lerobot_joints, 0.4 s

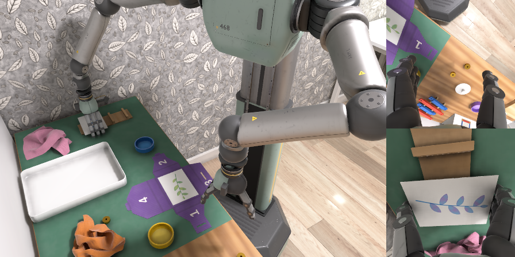R joints 56 74 -116 67 -31 10 26, 321 -648 775, 0 0 -100, 40 91 0, 126, tips 0 -85 139, 23 84 140, 0 84 141, -23 84 141. L joints 78 38 -106 110 -70 -17 78, 430 166 918, 1 0 -100, -13 99 -1, 126, tips 0 76 145, 23 -74 147, 0 -74 147, -23 -74 147. Torso joints 881. Base. Camera 951 448 1705, -60 -48 -64, -60 80 -2
{"right_j1.pos": 56.5, "right_j2.pos": 73.6, "right_j3.pos": -116.1, "right_j4.pos": 67.0, "right_j5.pos": -31.4, "right_j6.pos": 10.3, "right_j7.pos": 25.7, "right_grip.pos": 100, "right_thumb_x.pos": 0.0, "right_thumb_y.pos": -85.3, "right_thumb_z.pos": 139.3, "right_index_x.pos": 23.0, "right_index_y.pos": 84.1, "right_index_z.pos": 140.4, "right_middle_x.pos": 0.0, "right_middle_y.pos": 83.7, "right_middle_z.pos": 141.2, "right_ring_x.pos": -23.0, "right_ring_y.pos": 83.9, "right_ring_z.pos": 141.0, "left_j1.pos": 77.9, "left_j2.pos": 37.8, "left_j3.pos": -106.5, "left_j4.pos": 109.7, "left_j5.pos": -69.8, "left_j6.pos": -17.5, "left_j7.pos": 77.8, "left_grip.pos": 100, "left_thumb_x.pos": 0.0, "left_thumb_y.pos": 75.7, "left_thumb_z.pos": 144.9, "left_index_x.pos": 23.0, "left_index_y.pos": -74.1, "left_index_z.pos": 146.5, "left_middle_x.pos": 0.0, "left_middle_y.pos": -74.1, "left_middle_z.pos": 146.5, "left_ring_x.pos": -23.0, "left_ring_y.pos": -74.1, "left_ring_z.pos": 146.5, "t1.pos": 880.7, "forward.pos": 0.0, "left.pos": 0.0, "turn_left.pos": 0.0}

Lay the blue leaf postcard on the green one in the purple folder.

{"right_j1.pos": 59.1, "right_j2.pos": 76.6, "right_j3.pos": -115.2, "right_j4.pos": 70.8, "right_j5.pos": -34.5, "right_j6.pos": 8.7, "right_j7.pos": 24.5, "right_grip.pos": 100, "right_thumb_x.pos": 0.0, "right_thumb_y.pos": -83.0, "right_thumb_z.pos": 140.6, "right_index_x.pos": 23.0, "right_index_y.pos": 84.0, "right_index_z.pos": 140.4, "right_middle_x.pos": 0.0, "right_middle_y.pos": 81.7, "right_middle_z.pos": 142.4, "right_ring_x.pos": -23.0, "right_ring_y.pos": 83.4, "right_ring_z.pos": 140.8, "left_j1.pos": 77.9, "left_j2.pos": 37.8, "left_j3.pos": -106.5, "left_j4.pos": 109.7, "left_j5.pos": -69.8, "left_j6.pos": -17.5, "left_j7.pos": 77.8, "left_grip.pos": 100, "left_thumb_x.pos": 0.0, "left_thumb_y.pos": 75.7, "left_thumb_z.pos": 144.9, "left_index_x.pos": 23.0, "left_index_y.pos": -74.1, "left_index_z.pos": 146.5, "left_middle_x.pos": 0.0, "left_middle_y.pos": -74.1, "left_middle_z.pos": 146.5, "left_ring_x.pos": -23.0, "left_ring_y.pos": -74.1, "left_ring_z.pos": 146.5, "t1.pos": 880.8, "forward.pos": -0.1, "left.pos": 0.0, "turn_left.pos": 0.0}
